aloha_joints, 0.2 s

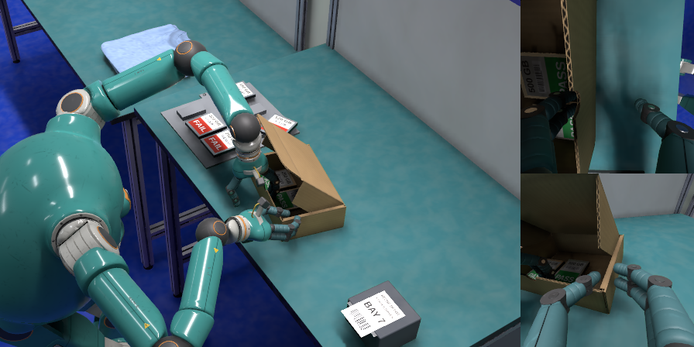R joints 60 83 -20 140 38 -55 153, 549 -180 70, 86 37 -35, 38 -92 -4, 18, tips 0 -18 146, 12 17 146, -12 17 147. L joints 138 38 -89 90 -73 83 -95, 496 -34 17, 11 1 -99, -99 -10 -11, 79, tips 0 48 146, 12 -48 146, -12 -48 147. Torso joints 368. Base. Camera 189 -1343 1327, 18 72 -67, 97 -22 2
[2.414, 0.671, -1.547, 1.576, -1.272, 1.454, -1.657, 0.63, 0.000, 0.048, 0.146, 0.012, -0.048, 0.146, -0.012, -0.048, 0.147, 1.045, 1.456, -0.356, 2.438, 0.663, -0.962, 2.665, 0.14, 0.000, -0.018, 0.146, 0.012, 0.017, 0.146, -0.012, 0.017, 0.147, 0.368, 0.000, 0.000, 0.000]

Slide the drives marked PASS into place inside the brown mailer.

[2.417, 0.660, -1.537, 1.544, -1.253, 1.473, -1.680, 0.63, 0.000, 0.049, 0.146, 0.012, -0.048, 0.147, -0.012, -0.048, 0.147, 1.041, 1.455, -0.360, 2.439, 0.657, -0.961, 2.662, 0.14, 0.000, -0.018, 0.146, 0.012, 0.017, 0.147, -0.012, 0.017, 0.146, 0.368, 0.000, 0.000, 0.001]
